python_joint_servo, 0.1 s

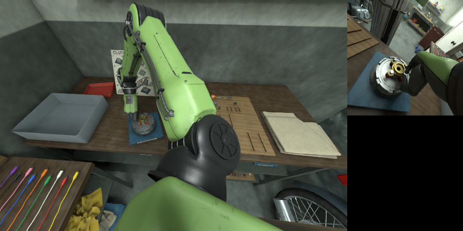R joints -60 139 83 63 32, 424 -345 93, 0 1 -100, -45 89 1, 5, tips 18 33 107, 18 62 108, 6 44 74, -10 40 66. Torso joints 712. Base. Head -66 52. Camera 81 -69 610, 25 -56 -79, -91 -41 0
arm.servo_j([-1.055, 2.423, 1.454, 1.099, 0.555])
arm.gripper.move(0.005)
arm.move_thumb(0.018, 0.033, 0.107)
arm.move_index(0.018, 0.062, 0.108)
arm.move_middle(0.006, 0.044, 0.074)
arm.move_ring(-0.010, 0.040, 0.066)
torso.move(0.712)
base.move(0.000, 0.000, 0.000)
head.move(-1.153, 0.909)

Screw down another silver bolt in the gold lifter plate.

arm.servo_j([-1.060, 2.425, 1.448, 1.110, 0.544])
arm.move_thumb(0.018, 0.032, 0.106)
arm.move_index(0.017, 0.062, 0.108)
